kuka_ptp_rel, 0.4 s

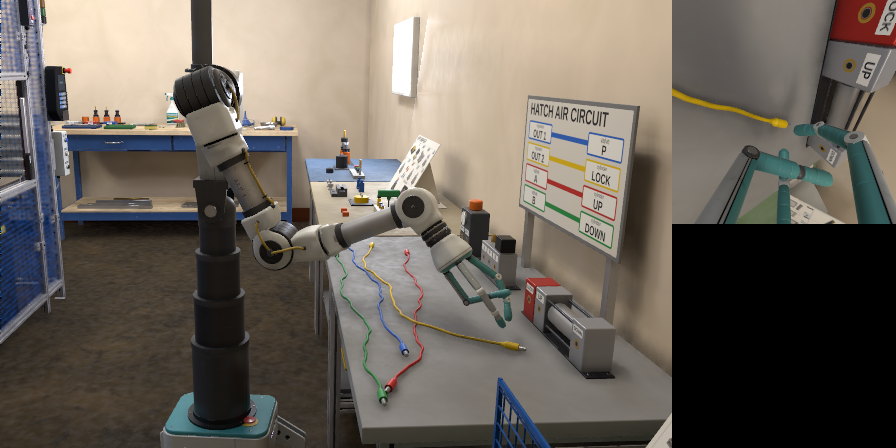R joints 22 0 10 93 -16 -74 16, 680 -428 55, 59 -31 -74, 66 -35 67, 52, tips 0 53 154, 19 11 199, -19 11 199. Torso joints 422. Base. Camera 402 -1666 545, -5 97 -23, 100 5 1

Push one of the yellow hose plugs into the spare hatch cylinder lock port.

PTP_REL {A1 -0.38, A2 -0.14, A3 -0.01, A4 -0.23, A5 -0.12, A6 0.61, A7 0.21}
GRIP(51.7)
